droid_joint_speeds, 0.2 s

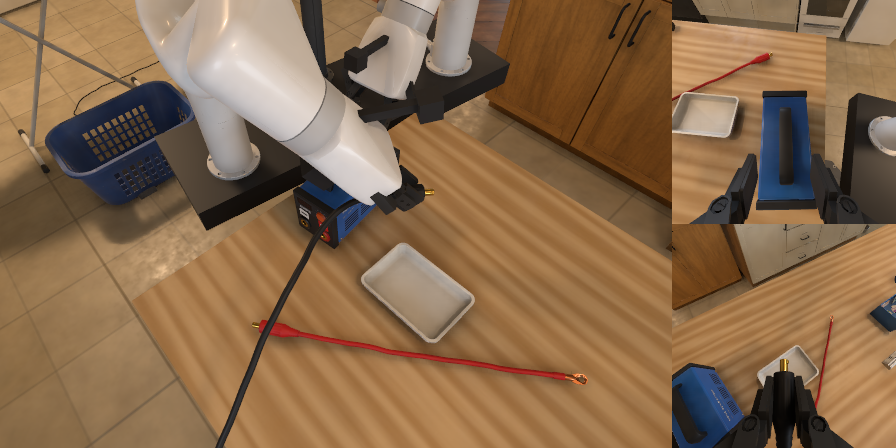R joints 21 -6 -25 114 38 62 -85, 569 -255 1077, 26 57 -78, 91 -42 0, 20. L joints 32 1 25 125 28 21 -39, 363 -162 998, 16 -58 -80, -96 -28 1, 54. Camera 840 -497 1492, -52 29 -80, 54 84 -5

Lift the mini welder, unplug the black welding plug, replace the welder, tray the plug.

[0.07, 0.39, 0.09, 0.09, 0.18, -0.36, -0.20, 1.00, -0.09, -0.64, -0.18, 0.21, 0.32, 0.51, -0.30, 0.40]
